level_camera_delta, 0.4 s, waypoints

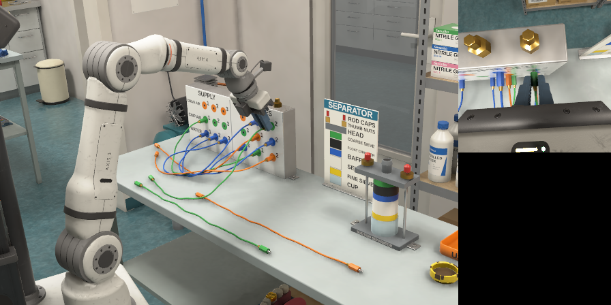R 66 563 1598, 37 87 32, 66 0 -75, 12. Base. Camera 722, -2 37 93, 100 6 0

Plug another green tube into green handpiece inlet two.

R513501510503500497489 B500500500
